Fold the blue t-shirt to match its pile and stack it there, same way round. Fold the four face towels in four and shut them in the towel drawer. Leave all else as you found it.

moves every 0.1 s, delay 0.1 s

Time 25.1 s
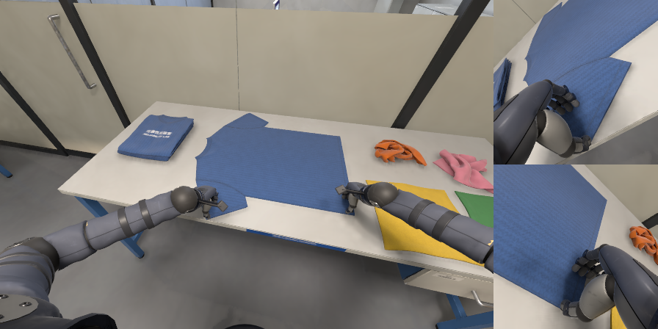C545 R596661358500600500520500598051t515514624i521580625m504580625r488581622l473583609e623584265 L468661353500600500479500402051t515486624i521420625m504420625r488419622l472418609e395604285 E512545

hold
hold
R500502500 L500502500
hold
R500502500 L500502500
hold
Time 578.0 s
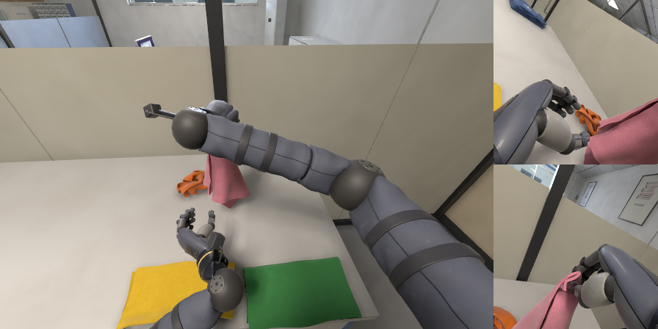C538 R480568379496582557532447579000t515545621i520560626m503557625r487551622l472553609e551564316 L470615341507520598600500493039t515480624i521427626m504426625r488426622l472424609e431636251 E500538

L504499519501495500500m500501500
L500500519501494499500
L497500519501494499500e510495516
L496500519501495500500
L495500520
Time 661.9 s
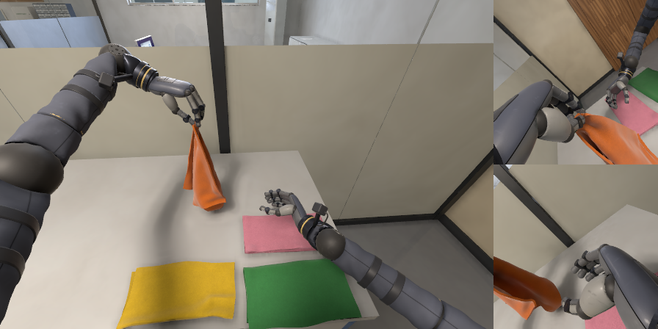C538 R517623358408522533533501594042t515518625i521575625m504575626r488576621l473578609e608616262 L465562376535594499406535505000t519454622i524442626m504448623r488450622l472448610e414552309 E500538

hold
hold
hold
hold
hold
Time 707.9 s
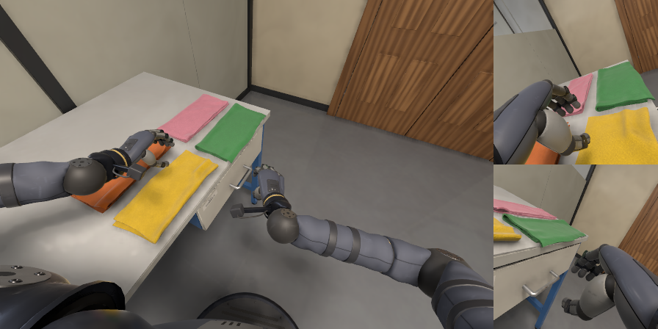C550 R509632340475584548512453588043t515518624i521576625m504576625r488577621l472579610e596609271 L443606350530586542490547412044t515483624i521424625m504423625r487423621l472421609e368544264 E512550

R500515500e500515500 Le501505496
R500513500e500513500 Le501504497
R500510500e500510500 Le501503498
R500508500e500508500 L500501500e501502498
R500505500e500505500 Le500502499
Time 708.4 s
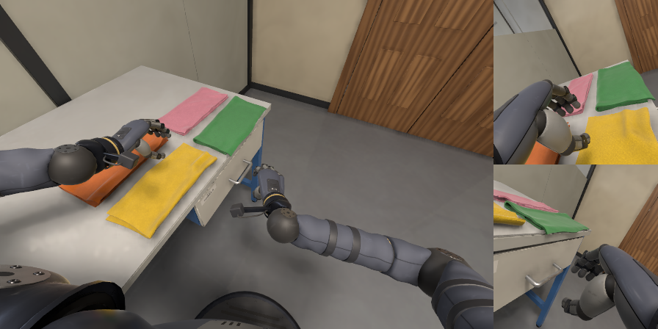C550 R509632340475584548512453588043t515518624i521576625m504576625r488577621l472579610e596609272 L443598350530586542490547412044t515483624i521424625m504423625r487423621l472421609e368538262 E512550

hold
hold
R501500500500498499500
R501501501501496499500r500499500
R501501503502494498500
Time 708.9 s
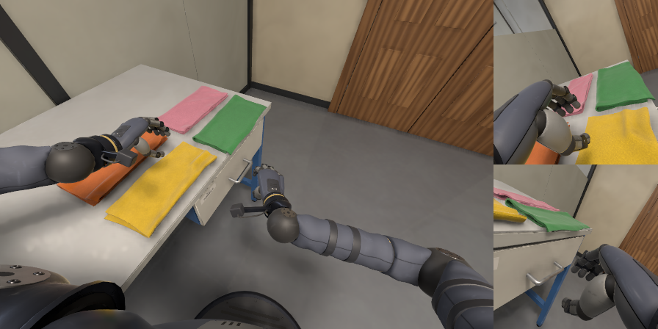C550 R509632340475584548511453588043t515518624i521576625m504576625r488577621l472579610e596608272 L443597350530586542490547412044t515483624i521424625m504423625r487423621l472421609e368537262 E512550

R501501505502492498500i500499500m500499500l500499500
R502501506502490498500
R502502507503489497500t500501500r500499500
R501502508504488497500t501506500i500498500m500499500
R500502508503487497500t500501500i500499500l500499500
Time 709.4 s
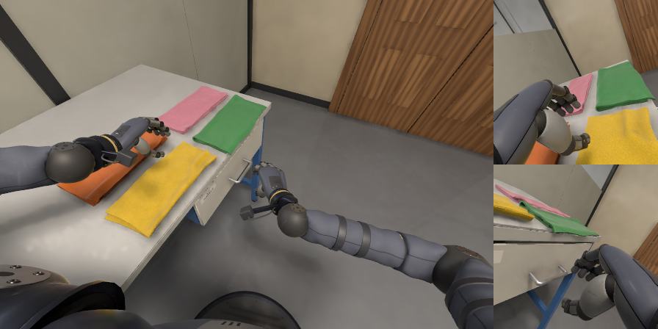C550 R509632343471583547494449586043t515518624i521575625m504576625r488576621l472578610e601604272 L443597350530586542490547412044t515483624i521424625m504423625r487423621l472421609e368537262 E512550

R499503508503487497500e510486505
R499503509504487498500t500499500m500499500r500499500e508487505
R498504509504487498500
R498504509503487498500l500499500
R498504509503487498500t500505500i500497500m500499500
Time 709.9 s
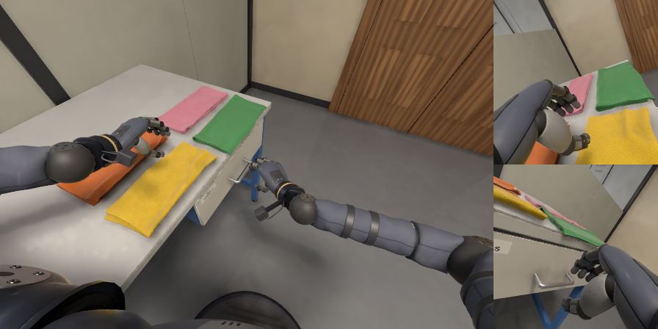C550 R508634348464582545471444578040t515520624i521574625m504574625r488575621l472577610e606597274 L443597350530586542490547412044t515483624i521424625m504423625r487423621l472421609e368537262 E512550

R498504510504488499500t500501500i500499500m499500500r500499500
R497504510504488499500m500499500
R497504510504487499500
R496504511504487499500
R495505511504487500500l500499500
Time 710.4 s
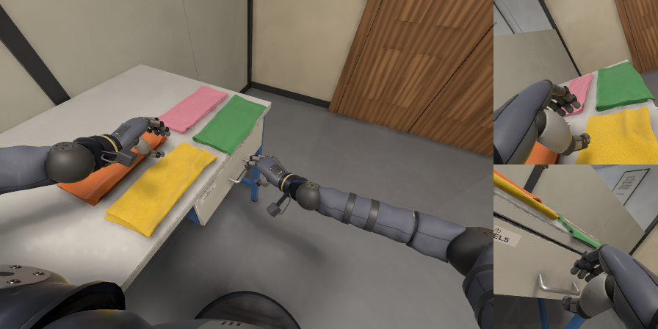C550 R507636353456580541452441564037t515521624i521573625m504573625r488574621l472576610e606594277 L443597350530586542490547412044t515483624i521424625m504423625r487423621l472421609e368537262 E512550

R494506511504487500500
R494507511503488499500t500501500
R492508512503488500500t501500500i500499500
R492510513504488500500t500501500i500499500r500499500
R492513511503490500500
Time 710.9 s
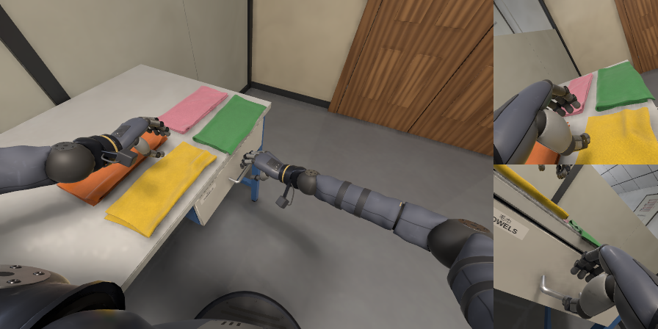C550 R503640359447578535438437547037t515521624i521573625m504573625r488574621l472575610e599596281 L443597350530586542490547412044t515483624i521424625m504423625r487423621l472421609e368537262 E512550

R492516509502493500500
R494516505501496500500
R497515502
R499511501
R500508500
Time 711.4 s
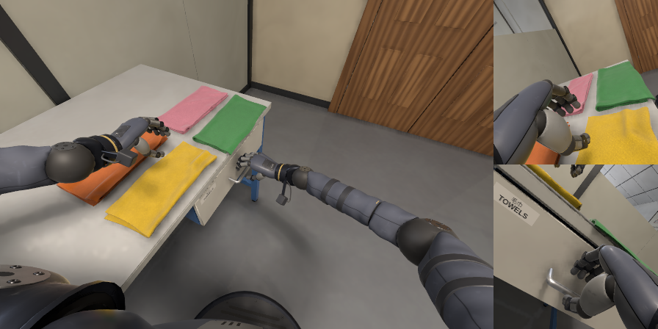C550 R499648363444577531433436537036t515522624i521572625m504573625r488573621l472575610e590601283 L443597350530586542490547412044t515483624i521424625m504423625r487423621l472421609e368537262 E512550

hold
R500501500
hold
R500500500
hold
R500503500
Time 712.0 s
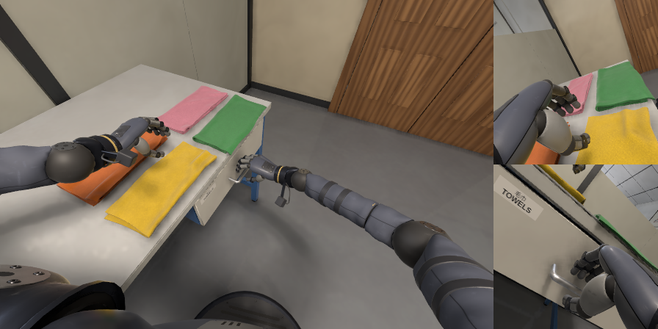C550 R499650363444577531433436537036t515522624i521572625m504573625r488573621l472575610e588602283 L443597350530586542490547412044t515483624i521424625m504423625r487423621l472421609e368537262 E512550

R501506500
R501507500
R501506500
R501507499
R500507499
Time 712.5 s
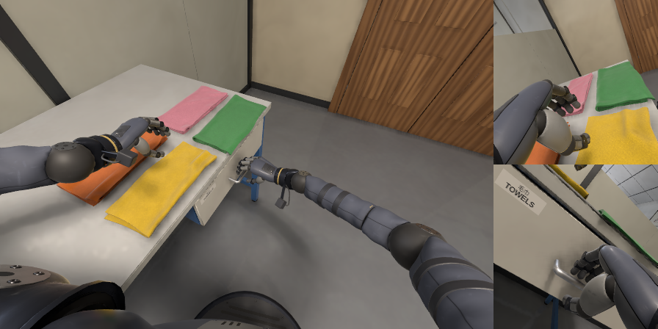C550 R499653363444577531433436537036t515522624i521572625m504573625r488573621l472575610e587604282 L443597350530586542490547412044t515483624i521424625m504423625r487423621l472421609e368537262 E512550

R500507500
R500506501t500502500i500497500m500497500r500498500l500497500
Rt500505499m500499500
R499499501t500503500m500497500r500497500
R499498501t500504500i500498500m500499500r500496500l501497500
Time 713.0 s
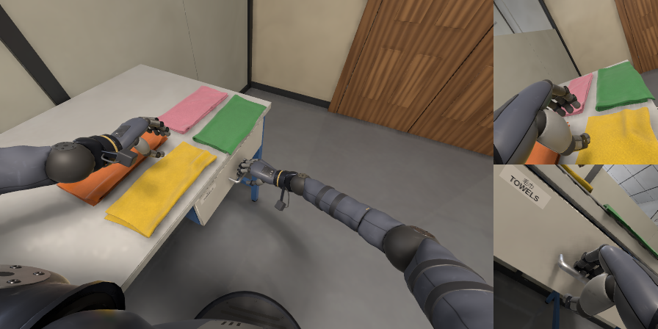C550 R499656363444577531433436537031t515525624i521570625m504571625r488571621l472573610e585605282 L443597350530586542490547412044t515483624i521424625m504423625r487423621l472421609e368537262 E512550

R498498501t501512497i500494498m500496499r500495500l501494500
R498498501t500503500i500495500m500495500r500496500
R498498501t500501501r500496500l500495500
R498498501t499498502i500499501m500496501r500496500
R498497501t500502500i500496500m500495500r500496500l500495500
